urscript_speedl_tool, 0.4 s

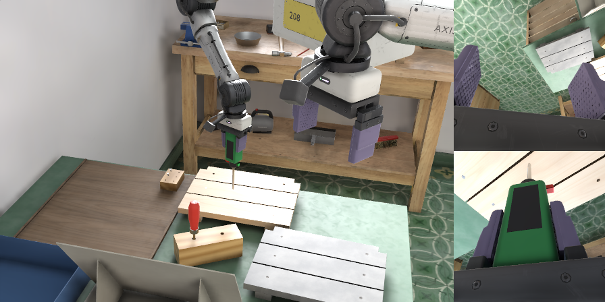R 37 839 1509, 1 100 0, -78 0 62, 42. L 149 354 667, 0 100 0, -60 0 80, 94. Base. Camera 1088, 1 50 87, 100 -2 0

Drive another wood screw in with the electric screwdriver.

speedl(in_tool([0.022, 0.224, 0.004, 0.00, 0.00, 0.00]), a=5) # right
rq_move(168) # right
speedl(in_tool([0.000, 0.000, 0.000, 0.00, 0.00, 0.00]), a=5) # left
rq_move(0) # left
set_base([0.000, 0.000, 0.000])
